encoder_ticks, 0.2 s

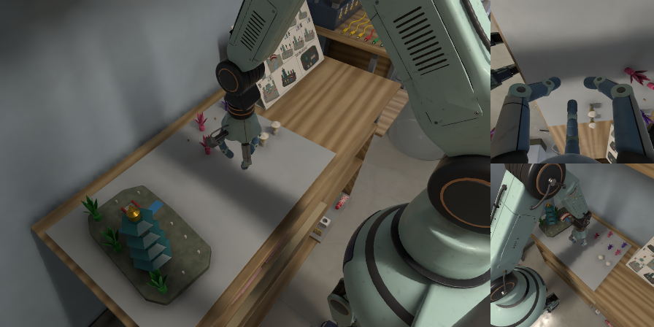R joints 2 34 117 -2 24 37, 438 -22 894, 1 -2 -100, 79 -62 2, 42, tips 0 -29 146, 25 15 146, -25 15 147. Torso joints 322. Base. Camera 77 422 1516, 41 -52 -75, -79 -61 0
2075,2434,3381,2028,2325,2473,42,0,-29,146,25,15,146,-25,15,147,322,0,0,2048

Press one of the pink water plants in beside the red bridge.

2101,2506,3230,2043,2406,2433,42,0,-29,146,25,15,146,-25,15,147,322,0,0,2048
